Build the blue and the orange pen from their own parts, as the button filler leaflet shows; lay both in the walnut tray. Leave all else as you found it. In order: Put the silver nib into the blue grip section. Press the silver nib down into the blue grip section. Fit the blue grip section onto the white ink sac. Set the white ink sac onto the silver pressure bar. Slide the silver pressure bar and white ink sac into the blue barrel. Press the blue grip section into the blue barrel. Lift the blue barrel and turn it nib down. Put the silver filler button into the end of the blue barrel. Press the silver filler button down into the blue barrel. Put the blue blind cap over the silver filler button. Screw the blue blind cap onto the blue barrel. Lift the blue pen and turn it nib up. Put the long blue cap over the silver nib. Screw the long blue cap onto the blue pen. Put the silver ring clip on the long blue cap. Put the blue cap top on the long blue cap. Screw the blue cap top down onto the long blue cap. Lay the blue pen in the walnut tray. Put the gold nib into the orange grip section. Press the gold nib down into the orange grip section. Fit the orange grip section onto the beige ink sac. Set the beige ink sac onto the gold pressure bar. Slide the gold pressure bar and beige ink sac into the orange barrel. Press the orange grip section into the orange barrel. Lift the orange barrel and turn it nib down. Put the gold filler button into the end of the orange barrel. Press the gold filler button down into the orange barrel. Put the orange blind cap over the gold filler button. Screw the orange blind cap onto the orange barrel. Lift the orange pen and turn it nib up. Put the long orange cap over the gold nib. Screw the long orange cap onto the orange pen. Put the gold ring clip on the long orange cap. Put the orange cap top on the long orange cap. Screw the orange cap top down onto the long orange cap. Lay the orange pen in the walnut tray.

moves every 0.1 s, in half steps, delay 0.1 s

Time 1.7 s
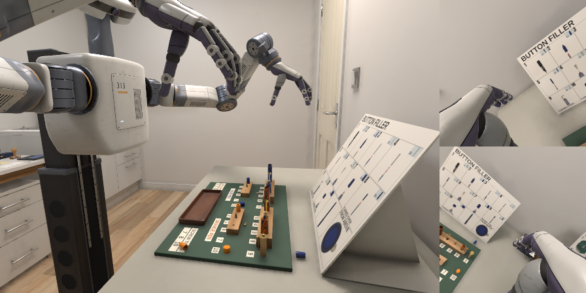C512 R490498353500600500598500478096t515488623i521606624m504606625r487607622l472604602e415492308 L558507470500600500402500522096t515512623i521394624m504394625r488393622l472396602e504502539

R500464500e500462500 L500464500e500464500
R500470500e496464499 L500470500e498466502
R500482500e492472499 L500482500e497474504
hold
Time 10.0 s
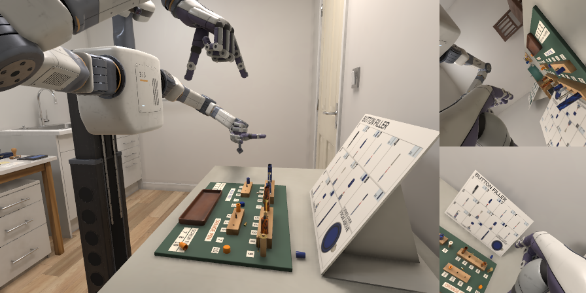C512 R497492384500600500598500478072t515488623i515605624m506544575r490540567l479539560e421485338 L527541483560500420580500560096t515512623i523394624m506394625r490460566l479461560e477513601

R503508519512500502500
R504512531520500503500e498496502
R504516541528502504500e494496499
R502518553536504505500e496500499
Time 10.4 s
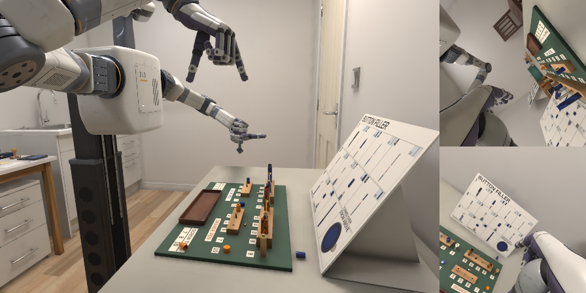C512 R497493388499600508598503479072t515488623i515605624m506544575r490540567l479539560e421485338 L527541483560500420580500560096t515512623i523394624m506394625r490460566l479461560e477513601

R501518565545506509500e500502502
R499518575553508514500e498500502
R496514582560512519500e496502499
R494506586567516524500e494500501
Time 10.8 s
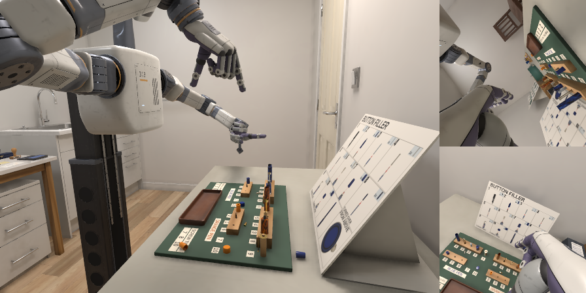C512 R497497402494592538596516477072t515488623i515606624m506544575r490540567l479539560e421485338 L527541483560500420580500560096t515512623i523394624m506394625r490460566l479461560e477512601

R493498590576522531500e492500501
R495488588583528540500e494500499 Le500498502
R498476583588534551500e496502501
R508466572590540560500e496502499 Le500502500
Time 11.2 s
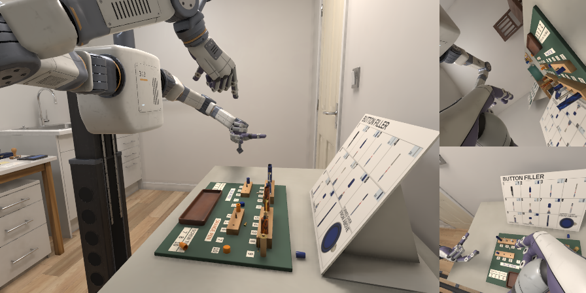C512 R496495423486557581585548480072t515488623i515606624m506544575r490540567l479539560e420485338 L527541483560500420580500560096t515512623i523394624m506394625r490460566l479461560e477512601

R520460557593546568500e494502501
R534456541598550579500e498502500 Le500498502
R549458523599552585500e502502500
R564466507598552591500e508502501 Le502496500
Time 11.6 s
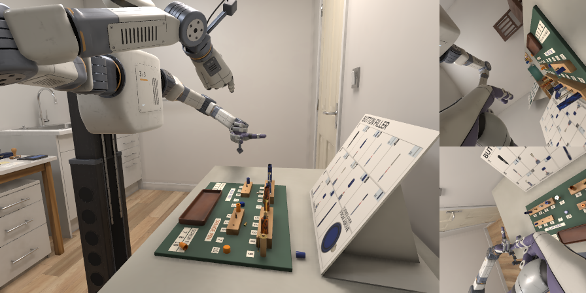C512 R502483437511482598541590512072t515488623i515606624m506544575r490540567l479539560e420485338 L527541483560500420580500560096t515512623i523394624m506394625r490460566l479461560e477512601

R574480494597552597500e516502500
R581498485595550599500e522504503 Le502500500
R581514481595548601500
R577530483593546598500
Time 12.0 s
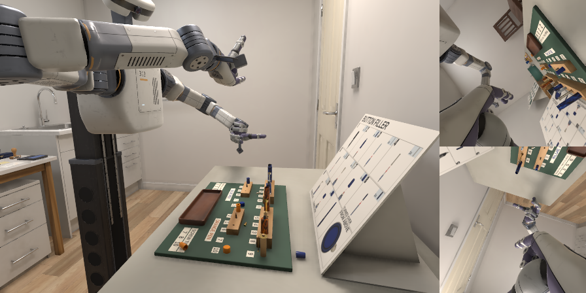C512 R517479435561452563498579561072t515488623i515606624m506544575r490540567l479539560e423486339 L527541483560500420580500560096t515512623i523394624m506394625r490460566l479461560e478512601

R570544488589544598500
R561558495587542595500
R550568503584542591500e556508516
R537580511580542588500e558506518
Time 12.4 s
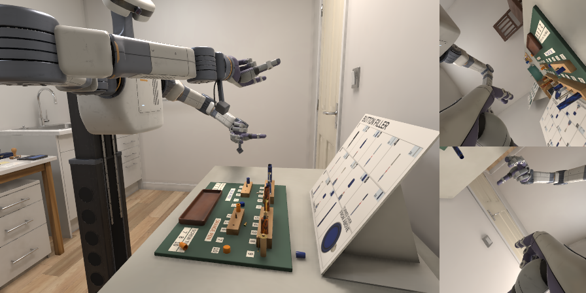C512 R535491430599495509491508599072t515488623i515606624m506544575r490540567l479539560e436487342 L527541483560500420580500560096t515512623i523394624m506394625r490460566l479461560e478512601

R522582517573542581500e556508520
R509588522569544581500e557512524
R497588524562546576500e555514526
R487586522556548571500e553510526 Le498502502
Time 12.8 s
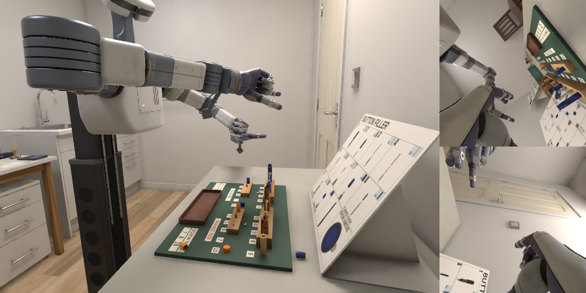C512 R539509432588547493526466590072t515488623i515606624m506544575r490540567l479539560e445489345 L527541483560500420580500560096t515512623i523394624m506394625r490460566l479461560e478512601

R476582523549548566500e549508527
R469578522542548561500e546510529
R463568519532546555500e541508526
R459564516527544550500e537510526
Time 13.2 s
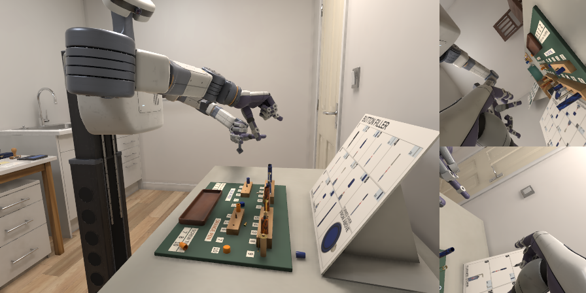C512 R533528437552585493571461559072t515488623i515606624m506544575r490540567l479539560e455491351 L527541483560500420580500560096t515512623i523394624m506394625r490460566l479461560e478512601

R460554512522542544500e531510523
R460548510517538539500e527508520
R462540509512534532500e525504520
R467532507506530525500e523506520
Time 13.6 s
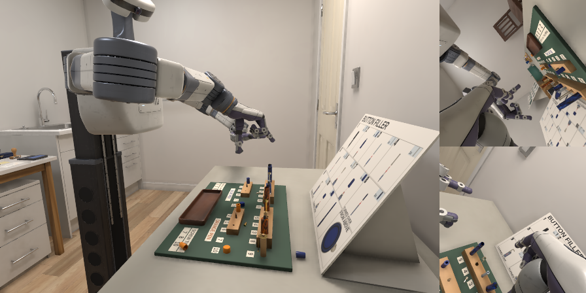C512 R522542440517599498596484525072t515488623i515606624m506544575r490540567l479539560e463494356 L527541483560500420580500560096t515512623i523394624m506394625r490460566l479461560e478512601

R471524506505526521500e520504517
R477518505504520517500e516500514
R484514502502514512500e509502507
R490508501501508508500
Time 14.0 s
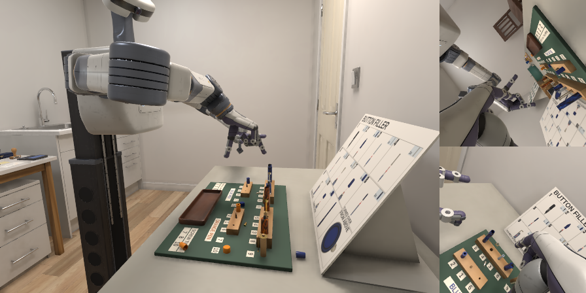C512 R516546441504600500600496508072t515488623i515606624m506544575r490540567l479539560e465494359 L527541483560500420580500560096t515512623i523394624m506394625r490460566l479461560e478512601

R494504501499504504500
hold
R500500500
hold
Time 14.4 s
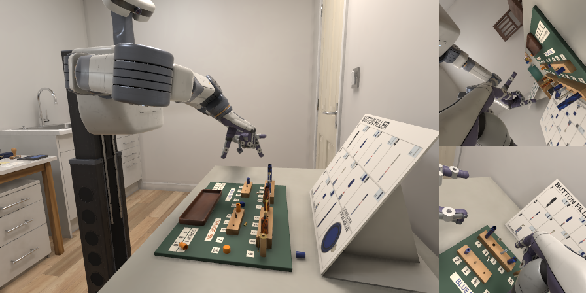C512 R515547441500600500600500504072t515488623i515606624m506544575r490540567l479539560e466495360 L527541483560500420580500560096t515512623i523394624m506394625r490460566l479461560e478512601

hold
hold
R504504513500504500500t500506502i500494502
R508510527500508500500t500512501i500489501
R514528542500514500500i500488501
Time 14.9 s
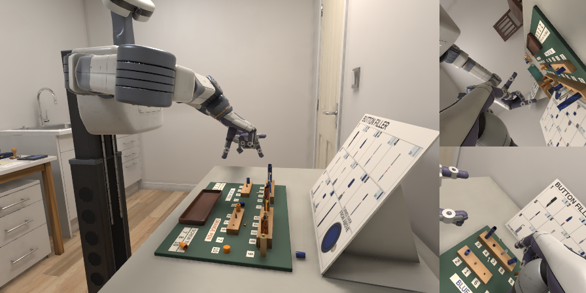C512 R515548443500600500600500502068t515491624i515602625m506544575r490540567l479539560e467495361 L527541483560500420580500560096t515512623i523394624m506394625r490460566l479461560e478512601

R519548549500522500500t500511500i500489500
R516568545500526500500t500511500i500488500e543546565
R509580534500526500500t500512500i500488500e530548555
R505574519500520500500t500512500i500489500
